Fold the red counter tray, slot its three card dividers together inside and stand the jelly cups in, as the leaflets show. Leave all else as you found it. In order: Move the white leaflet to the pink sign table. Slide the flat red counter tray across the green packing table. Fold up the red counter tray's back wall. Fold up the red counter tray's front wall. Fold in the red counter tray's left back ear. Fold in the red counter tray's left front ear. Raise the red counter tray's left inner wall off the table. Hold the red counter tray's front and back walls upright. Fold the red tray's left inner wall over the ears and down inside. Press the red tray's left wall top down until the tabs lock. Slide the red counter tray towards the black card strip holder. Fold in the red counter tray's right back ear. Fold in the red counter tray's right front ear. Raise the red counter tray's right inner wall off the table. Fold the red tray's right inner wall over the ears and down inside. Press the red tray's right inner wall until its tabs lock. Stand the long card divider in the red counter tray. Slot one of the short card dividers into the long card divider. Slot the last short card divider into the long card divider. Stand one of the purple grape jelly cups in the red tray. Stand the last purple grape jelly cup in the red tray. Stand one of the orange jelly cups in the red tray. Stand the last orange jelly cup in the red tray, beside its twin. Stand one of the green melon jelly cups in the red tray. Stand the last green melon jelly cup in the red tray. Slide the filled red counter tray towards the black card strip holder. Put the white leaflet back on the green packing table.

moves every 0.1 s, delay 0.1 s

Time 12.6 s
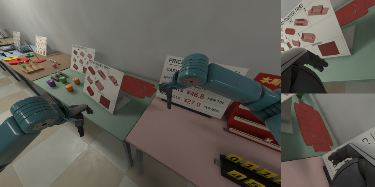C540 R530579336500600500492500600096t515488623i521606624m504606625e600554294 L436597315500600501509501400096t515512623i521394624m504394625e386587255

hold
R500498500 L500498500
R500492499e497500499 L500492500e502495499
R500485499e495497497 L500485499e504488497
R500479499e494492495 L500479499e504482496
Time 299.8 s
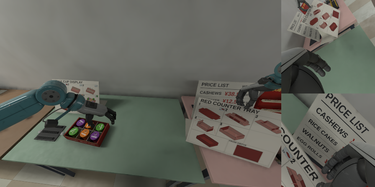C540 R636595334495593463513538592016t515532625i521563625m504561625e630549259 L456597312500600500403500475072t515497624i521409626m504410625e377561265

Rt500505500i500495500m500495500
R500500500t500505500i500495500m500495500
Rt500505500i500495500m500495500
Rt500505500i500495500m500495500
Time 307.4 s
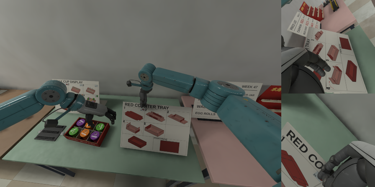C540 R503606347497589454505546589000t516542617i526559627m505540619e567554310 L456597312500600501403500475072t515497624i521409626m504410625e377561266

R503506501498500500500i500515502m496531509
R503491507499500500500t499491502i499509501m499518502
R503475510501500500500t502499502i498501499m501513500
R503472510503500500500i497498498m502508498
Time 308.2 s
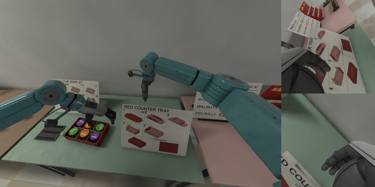C540 R506593353498590457505543590036t513522623i523572627m504575625e566547310 L456597312500600500403500475072t515497624i521409626m504410625e377561265

Rt501501501i499499499
Rm500498500
hold
R502501499t501501501i499500499
R512504496501501500500
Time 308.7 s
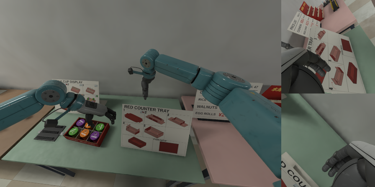C540 R506592354498591458505542590033t514523624i522570626m504571626e566547310 L456597312500600500403500475072t515497624i521409626m504410625e377561265

R524507494502502500500
R531508493502502500500
R532507492502501500500
R531508492502501500500e534501490
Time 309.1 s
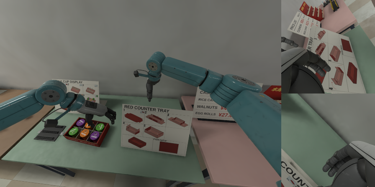C540 R514595352497592460507540591032t515523625i521570625m504571626e575549308 L456597312500600500403500475072t515497624i521409626m504410625e377561265

R529508492502501500500e530502490
R518504495501501500500
R507502498
hold
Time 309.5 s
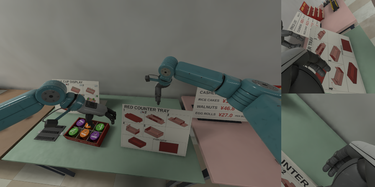C540 R525597349496593463508537592032t515523625i521570625m504571626e587550304 L455597312500600500403500475072t515497624i521409626m504410625e376561265

hold
hold
R499508496t500506500i500495500m500494500
R497517493500499500500
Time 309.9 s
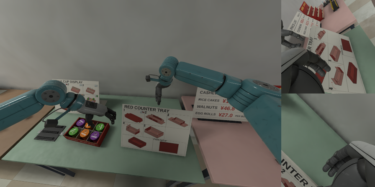C540 R525597348496593463508538592032t515524625i521570625m504571626e587551304 L455597312500600500403500475072t515497624i521409626m504410625e377561265

R497521491499499500500t500505500i500495500m500494500
R498520492t500505500i500495500m500494500
R499520492498500500500t500505500i500495500m500494500
R499519493497500500500t500505500i500495500m500494500
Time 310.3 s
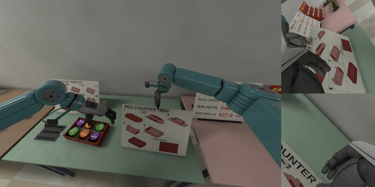C540 R524606345497592461508539592017t515531625i521563625m504562626e588555303 L456597312500600500403500475072t515497624i521409626m504410625e377561265

R499512496t500505500i500495500m500494500
Rt500505500i500495500m500494500
Rt500505500i500495500m500494500
Rt500500499i500494500m500495500
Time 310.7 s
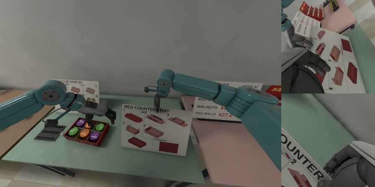C540 R524610343497591459508541591005t515536625i521557626m504555626e587557303 L456597312500600500403500475072t515497624i521409626m504410625e377561265

Ri500494499m500497499
Rt501508497i500496498m500498498
Rt502521493i499491495m501495496
Rt503531487i499485492m501492495
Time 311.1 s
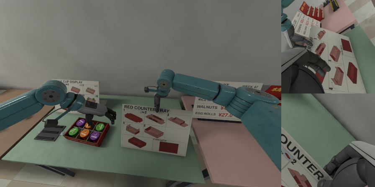C540 R524610343497591459508541591000t515537624i521552625m504551625e587557303 L456597312500600500403500475072t515497624i521409626m504410625e377561265

Rt503530486i499483491m501490495
Rt503528487
Rm500489494
hold
R500500500499500500500
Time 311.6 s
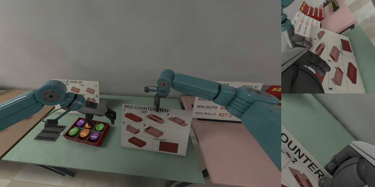C540 R524610343497591459508541591000t515540624i521552624m504552625e588557303 L456597312500600500403500475072t515497624i521409626m504410625e377561265

R501498501493500500500
R501495502487500501500
R500490502487500501500
R499486501490500501500
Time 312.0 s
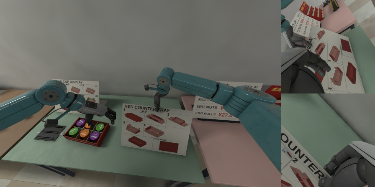C540 R524609343496586449507552585000t515540624i521552624m503551625e584556305 L456597312499600500403500475072t515497624i521409626m504410625e377561265

R497482500
R494482499498500500500
R487487496
R481493494t503529486m502491496e488495504
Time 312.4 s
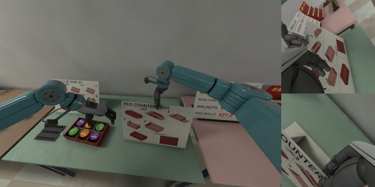C540 R522602343495582443507557582000t516539624i521552624m503551624e581553306 L455597312499600500403500475072t515497624i521409626m504410625e377561265

R476497493e484496505
R474498493e482498505
R473498493e481500504
R474498493e480500504
